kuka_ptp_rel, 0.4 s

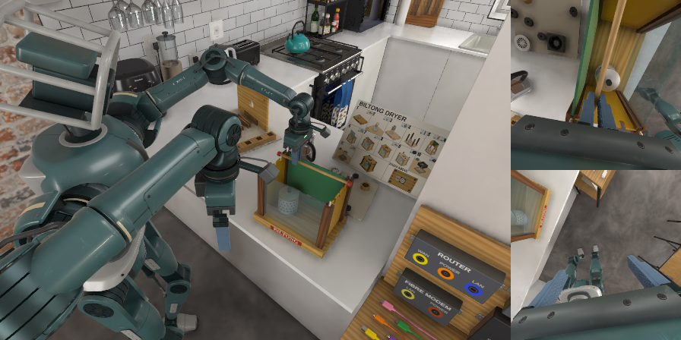R joints 150 46 -118 109 -48 96 -125, 357 -207 439, 0 0 -100, 0 -100 0, 110. L joints 116 26 -130 70 -58 74 172, 572 213 245, 1 -1 -100, -63 -78 0, 8. Torso joints 487. Base. Camera 402 -603 899, 3 76 -65, 100 -4 0

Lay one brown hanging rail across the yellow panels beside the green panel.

L: PTP_REL {A1 -0.92, A2 0.29, A3 -0.36, A4 0.88, A5 -0.68, A6 -1.48, A7 0.51}
L: GRIP(5.2)
